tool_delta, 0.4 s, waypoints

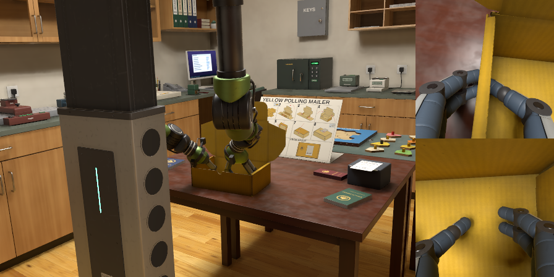R 112 478 1429, 19 94 29, 87 -3 -49, 36, tips 0 -27 145, 12 26 146, -12 26 146. L -21 473 1520, 30 77 56, 87 2 -49, 4, tips 0 9 142, 12 -12 145, -12 -12 144. Base. Camera 501, -1 21 98, 100 4 0

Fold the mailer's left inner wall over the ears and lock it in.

R496502505501500500504t500499500i500500500m500508503 L499500501499512500496t500497500i500508497m500506499 B500500500
